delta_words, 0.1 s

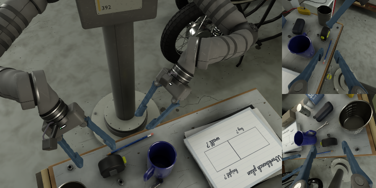R -125 655 244, 47 84 -28, -86 37 -34, 94. L 20 651 352, -56 71 -43, -61 0 80, 40. Camera 768, 1 83 56, 100 -1 0

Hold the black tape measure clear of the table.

R right 2 down 4 near 1 tipaway 0 L down 3 tipaway 0
